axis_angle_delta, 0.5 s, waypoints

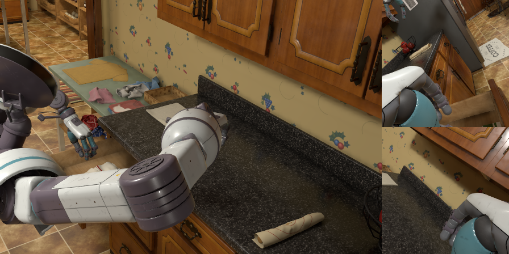R 689 -233 1210, 29 13 -95, 86 39 32, 27, tips 21 34 153, 29 82 154, 6 81 155. L 477 326 945, 11 -14 -98, -29 94 -17, 19, tips 21 -39 153, 30 -78 155, 6 -77 154. Base. Camera -179 -1171 1957, 56 68 -47, 79 -60 6

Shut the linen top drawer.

right position: 0.0 0.0 0.0; rotation: -0.88 0.24 -0.40 0.1; thumb: 0.0 0.0 0.0; index: 0.0 0.0 0.0; middle: 0.0 0.1 0.0
left position: -0.8 1.6 1.7; rotation: -0.13 0.03 0.99 2.4; gripper: 2.1; thumb: 0.0 0.1 0.0; index: 0.0 -0.1 0.0; middle: 0.0 -0.1 0.0
base: 0.0 0.0 0.0
